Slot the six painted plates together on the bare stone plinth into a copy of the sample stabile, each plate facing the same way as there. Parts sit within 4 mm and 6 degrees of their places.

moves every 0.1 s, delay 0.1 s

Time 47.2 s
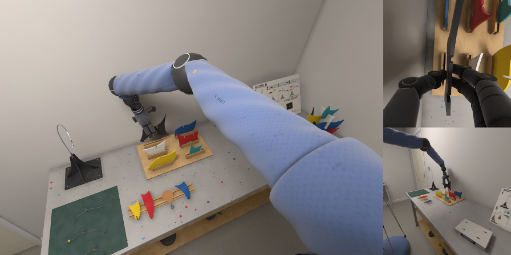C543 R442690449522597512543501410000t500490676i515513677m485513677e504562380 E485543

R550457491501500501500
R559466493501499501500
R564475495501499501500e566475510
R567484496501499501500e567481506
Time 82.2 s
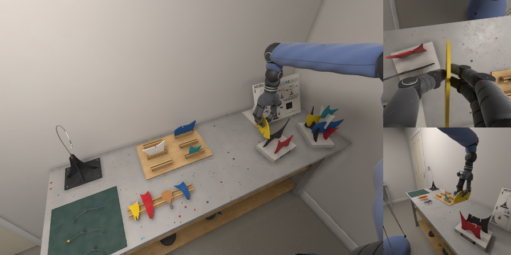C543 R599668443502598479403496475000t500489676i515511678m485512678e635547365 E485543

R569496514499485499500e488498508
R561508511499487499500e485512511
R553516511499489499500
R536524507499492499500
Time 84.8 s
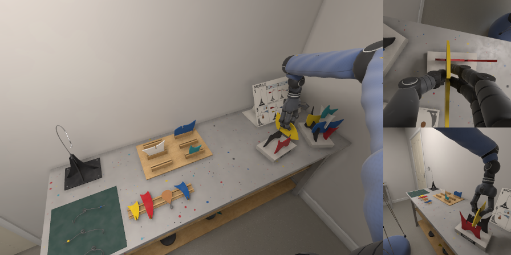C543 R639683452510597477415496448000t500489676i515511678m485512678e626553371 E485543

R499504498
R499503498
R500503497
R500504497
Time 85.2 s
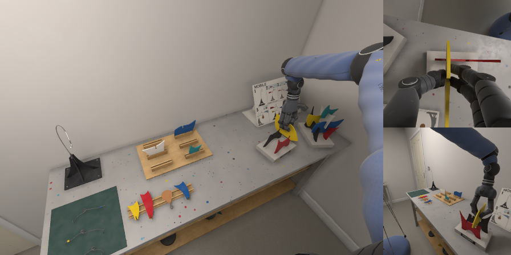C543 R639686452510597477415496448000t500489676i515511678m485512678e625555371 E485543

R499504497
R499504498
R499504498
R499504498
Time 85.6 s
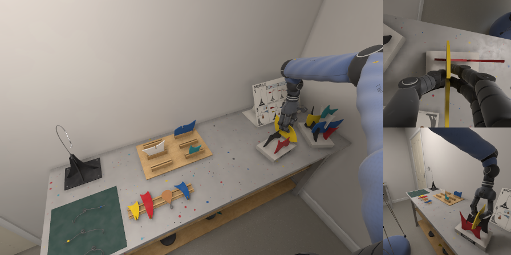C543 R639688452510597477415496448000t500489676i515511678m485512678e624557371 E485543

R499503498
R499503498
R500503498
R500504497
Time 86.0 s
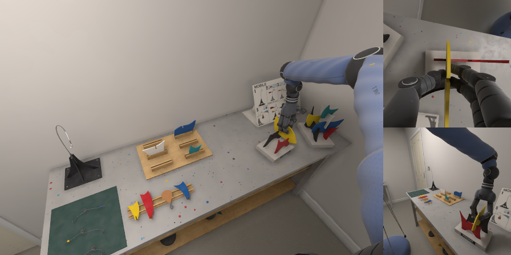C543 R639691452510597477415496448000t500489676i515511678m485511678e624558372 E485543

R499504497
R499504497
R499503498
R499503498
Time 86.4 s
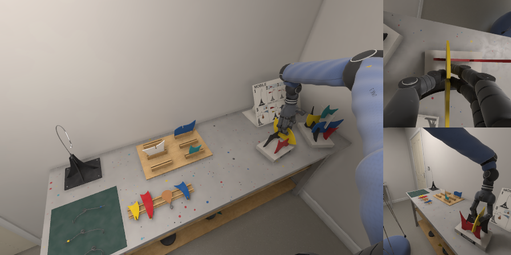C543 R639693452510597477415496448000t500489676i515511678m485511678e623560372 E485543

R498503498
R499504498
R499504498
hold
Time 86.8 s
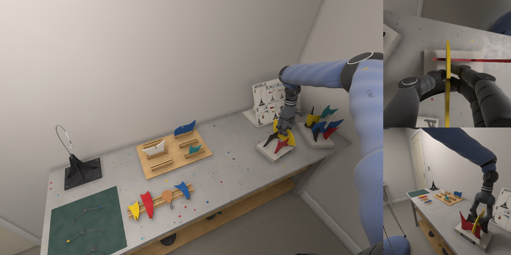C543 R639696452510597477415496448000t500489676i515511678m485511678e622562372 E485543

hold
R499498497
hold
R499498498
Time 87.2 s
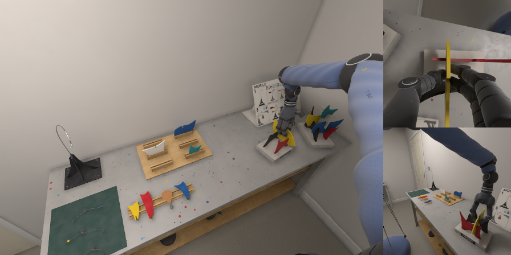C543 R639696452510597477415496448000t500489676i515511678m485511678e622562372 E485543

hold
hold
hold
R500497497t500510496i500489495m500491496
Rt500501500i500499500m500499500
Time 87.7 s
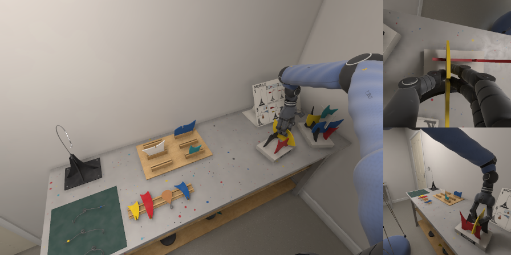C543 R639696452510597477415496448000t500489676i515511678m485512678e622562372 E485543

Rt500499500i500501500m500501500
Rt500497500i500503500m500502500
Rt500497499i500503499m500503499
Rt500495499i500505499m500505499
Rt500495500i500504500m500504500
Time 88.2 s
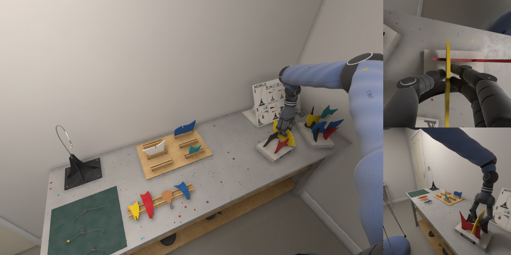C543 R639696452510597477415496448006t500486677i515514678m485514678e622562372 E485543

Rm500502501
hold
hold
R499488498t500491500i500509500m500508500
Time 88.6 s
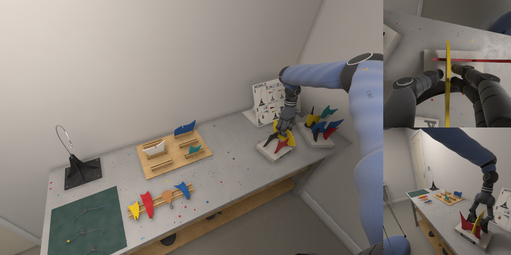C543 R639696452510597477415496448014t500481677i515517678m485518678e622562372 E485543

R499478498t500489500i500511500m500511500
R498471498
R494469497500499501500
R481468500500496503500
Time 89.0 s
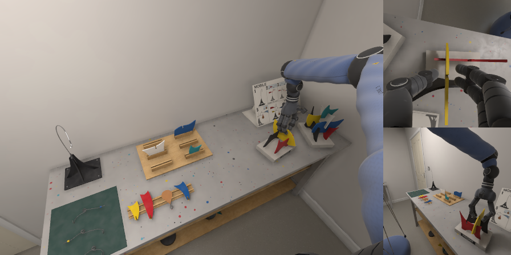C543 R639688452510597477415496448034t500471677i515527678m485528678e625557371 E485543

R465470502500493504500
R447477504501490505500
R436485504502487506500e489490506
R432492505502485508500e485494509
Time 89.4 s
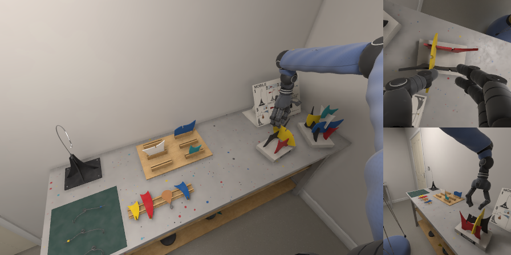C543 R622677454506598480422492438036t500470677i515528678m485529678e627549370 E485543

R431495505503484509500
R431499506503483509500
R431503505504481509500
R431504506505480509500
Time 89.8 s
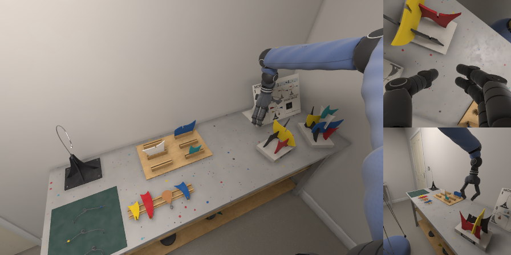C543 R594677456500599484441487420036t500470677i515528678m485529678e623546372 E485543

R431504505506480510500e483503509
R431505505506480510500
R431505505507479509500
R431506505508479509500
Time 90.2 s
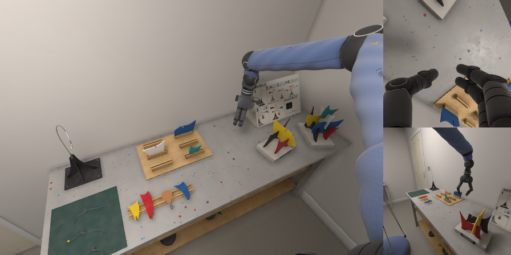C543 R565679459491599490469488406036t500470677i515528678m485529678e616546376 E485543

R430506506508479509500
R431507506509479508500
R432507506509480507500e472509512
R431506506509481507500e470508513
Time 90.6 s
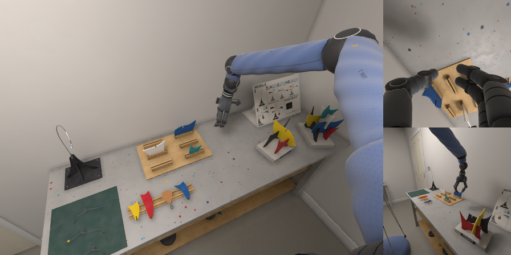C543 R536683462482598497500497400036t500470677i515528678m485529678e607549380 E485543

R431506507509482506500e466511513
R432508507509483506500e464514511
R433509507509484505500e461514512
R436510507508487504500
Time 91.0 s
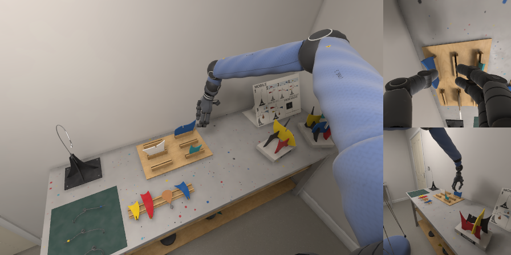C543 R507686465474597503526509404036t500470677i515528678m485529678e593551385 E485543

R441510508507489504500
R452510507506492503500
R464509506505494502500
R476507505
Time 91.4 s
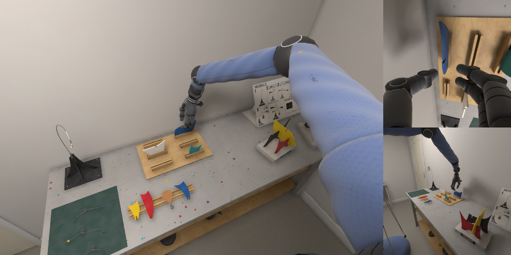C543 R485691468470595506539519410036t500470677i515528678m485529678e578556388 E485543

R487506503502498501500
R495503502
hold
hold
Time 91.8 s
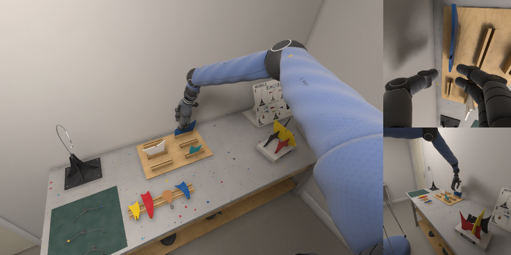C543 R480693470469595507542521411036t500470677i515528678m485529678e572559389 E485543

hold
R499503499498500499500t500505500i500496500m500494500
R499509500496500498500
R498512500495500497500t500505500i500496500m500494500
R499512500495500497500t500505500i500496500m500494500
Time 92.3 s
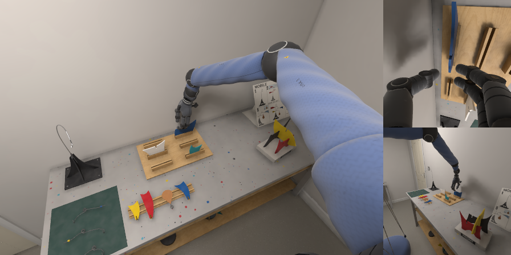C543 R479695471470595505542518411030t500473677i515526678m485525678e568561389 E485543

R499512500495500496500t500505500i500496500m500494500
R500512500495500496500t500505500i500496500m500494499
R498512499495500497500t500505500i500496500m500494499
R499512499495500497500t500505500i500496500m500495500
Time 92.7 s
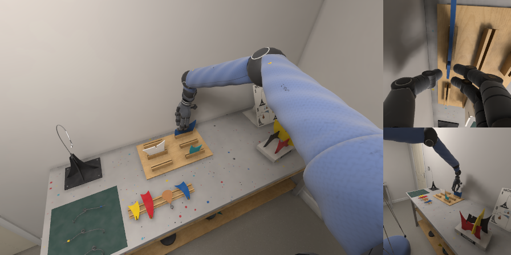C543 R480701471474597497543509410018t500479677i515521678m485518678e557565389 E485543

R500511499495500497500t500505500i500496500m500496500
R499507499496500497500t500505500i500496500m500496500
Rt500505500i500496500m500495500
Rt500505500i500496500m500495500
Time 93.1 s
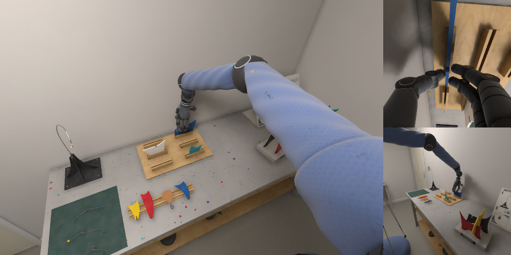C543 R480706471478597490543501410007t500485677i515517678m485513678e546571389 E485543

Rt500499500i500496500m500501500
Ri500496500m500501499
Rt500499499i500496500
R499499498t500502499i500501500m500499499
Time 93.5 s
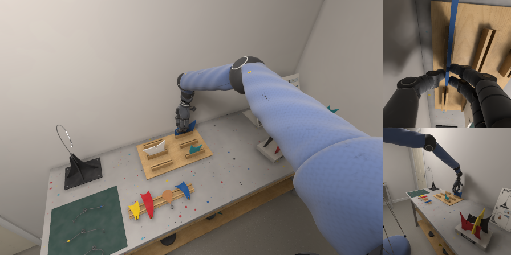C543 R480706471478597490543500410005t500485677i515513678m485513678e545571389 E485543

Rt500511496i500495498m500492498
Rt500519492i500488495m500486495
Rt500523488i500482492m500481492
hold
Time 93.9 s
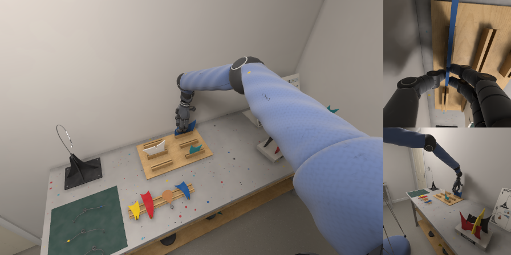C543 R480706471478597490543500410001t500488676i515512678m485511678e545571388 E485543

R501498498i500482492
Rt500521489
Rm500481491
hold
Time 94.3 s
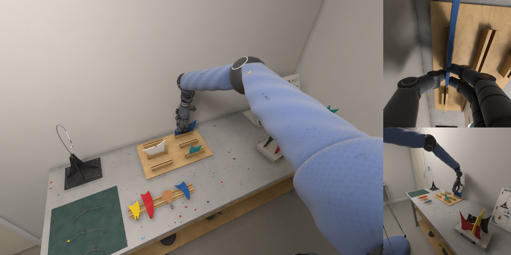C543 R480706471478597490543500410000t500489676i515511678m485511678e545571389 E485543

hold
R500489498
R500480498
R501473498
R503472497500501500500
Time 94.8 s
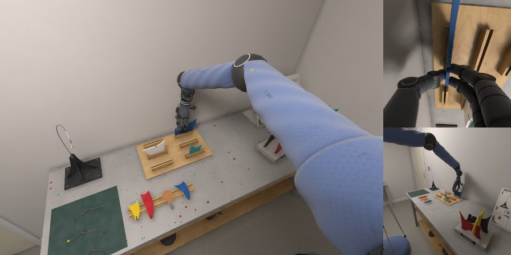C543 R480703471478597490543500410000t500489676i515511678m485511678e547568389 E485543

R517474494500504499500
R532477489499506499500
R548479487499509499500e551483499
R558479487499512499500e559483495
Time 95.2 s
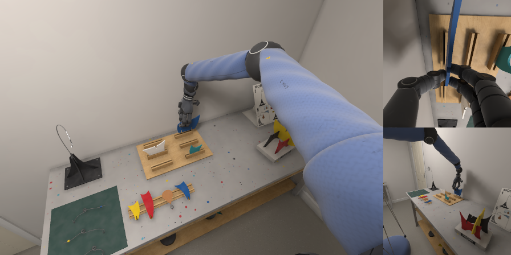C543 R487693469479597491538500408000t500489676i515511678m485511678e560559390 E485543

R562480487499515499500e562486492
R561481487499517499500
R561482488499518499500
R563482489499519498500
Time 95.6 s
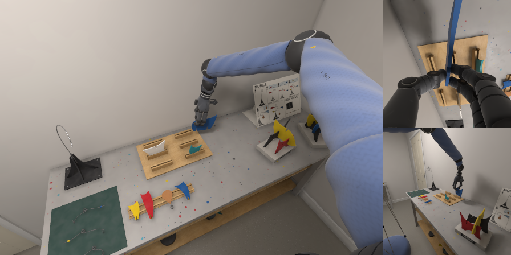C543 R511685464478598495518500402000t500489676i515511678m485511678e588551386 E485543

R563483489499519499500
R562484489499520499500e552494479
R563484489499521499500
R562483489499521500500
